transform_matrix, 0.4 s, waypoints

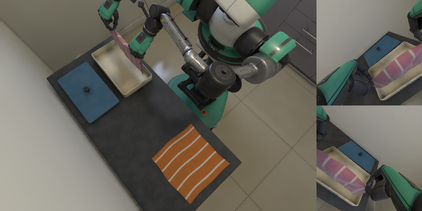R 416 -395 194, -1 0 -100, 100 4 -1, 0, tips 16 42 122, 17 56 124, 6 45 63, -10 43 56, -22 42 51. L 415 -190 197, -1 0 -100, -100 5 1, 0, tips 16 -41 123, 16 -56 124, 7 -45 63, -10 -43 56, -22 -42 51. Base. Camera 675 260 936, -22 -26 -94, -78 63 1
right matrix: -0.043 0.999 -0.008 0.416 0.999 0.043 0.002 -0.395 0.002 -0.008 -1.000 0.194; gripper: 0.000; thumb: 0.016 0.042 0.122; index: 0.017 0.056 0.124; middle: 0.006 0.045 0.063; ring: -0.010 0.043 0.056; little: -0.022 0.042 0.051
left matrix: -0.051 -0.999 -0.007 0.415 -0.999 0.051 -0.002 -0.190 0.003 0.007 -1.000 0.197; gripper: 0.000; thumb: 0.016 -0.041 0.123; index: 0.016 -0.056 0.124; middle: 0.007 -0.045 0.063; ring: -0.010 -0.043 0.056; little: -0.022 -0.042 0.051
base: 0.000 0.000 0.000

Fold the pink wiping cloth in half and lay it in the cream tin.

right matrix: -0.043 0.999 -0.009 0.416 0.999 0.043 0.001 -0.395 0.002 -0.008 -1.000 0.190; thumb: 0.016 0.045 0.121; index: 0.017 0.052 0.122; middle: 0.006 0.044 0.063
left matrix: -0.050 -0.999 -0.007 0.415 -0.999 0.050 -0.003 -0.190 0.003 0.007 -1.000 0.193; thumb: 0.016 -0.046 0.121; index: 0.017 -0.050 0.122; ring: -0.010 -0.042 0.056; little: -0.021 -0.041 0.051
